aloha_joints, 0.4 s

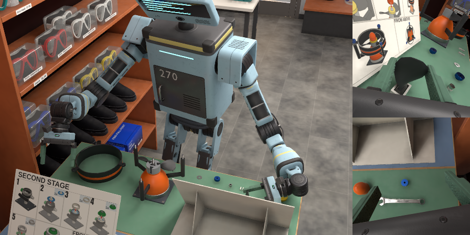R joints 59 18 -25 71 -145 76 -4, 671 -217 195, 55 22 -81, 38 -93 0, 110. L joints 4 27 38 71 100 -97 92, 338 464 61, 54 -81 -23, -80 -58 14, 50. Torso joints 512. Base. Camera 1529 845 1259, -71 -43 -56, -51 86 -1
[0.066, 0.470, 0.666, 1.245, 1.747, -1.685, 1.601, 0.45, 1.031, 0.306, -0.442, 1.245, -2.522, 1.335, -0.062, 1.00, 0.512, 0.000, 0.000, 0.000]

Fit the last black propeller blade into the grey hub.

[0.027, 0.482, 0.661, 1.510, 1.685, -1.659, 1.499, 0.36, 1.031, 0.306, -0.442, 1.245, -2.522, 1.335, -0.063, 1.00, 0.512, 0.000, 0.000, 0.000]
